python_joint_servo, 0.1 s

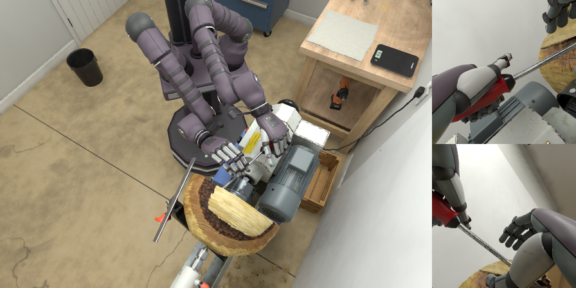R joints -19 34 -4 104 -17 -57 -5, 781 -14 1241, 84 42 -34, 31 16 94, 58, tips 15 5 140, 21 79 140, 4 78 140, -12 79 136, -27 81 120. L joints -70 60 -75 91 9 18 44, 729 106 1187, 37 2 -93, -84 -42 -34, 0, tips 72 -109 88, 21 -41 88, 5 -37 81, -11 -37 77, -28 -43 79. Torso joints 573. Camera 1102 -147 2053, -47 9 -88, 24 97 -3
right.servo_j([-0.327, 0.598, -0.064, 1.815, -0.299, -1.002, -0.087])
right.gripper.move(0.058)
right.move_thumb(0.015, 0.005, 0.140)
right.move_index(0.021, 0.079, 0.140)
right.move_middle(0.004, 0.078, 0.140)
right.move_ring(-0.012, 0.079, 0.136)
right.move_little(-0.027, 0.081, 0.120)
left.servo_j([-1.228, 1.049, -1.315, 1.592, 0.150, 0.315, 0.770])
left.gripper.move(0.000)
left.move_thumb(0.072, -0.109, 0.088)
left.move_index(0.021, -0.041, 0.088)
left.move_middle(0.005, -0.037, 0.081)
left.move_ring(-0.011, -0.037, 0.077)
left.move_little(-0.028, -0.043, 0.079)
torso.move(0.573)

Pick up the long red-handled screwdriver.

right.servo_j([-0.328, 0.528, -0.071, 1.892, -0.302, -1.021, -0.101])
right.move_thumb(0.015, 0.005, 0.139)
right.move_ring(-0.012, 0.080, 0.136)
right.move_little(-0.027, 0.082, 0.120)
left.servo_j([-1.225, 1.056, -1.317, 1.581, 0.141, 0.337, 0.769])
left.move_thumb(0.071, -0.110, 0.088)
left.move_index(0.021, -0.040, 0.084)
left.move_middle(0.005, -0.038, 0.078)
left.move_ring(-0.011, -0.037, 0.075)
left.move_little(-0.028, -0.042, 0.077)
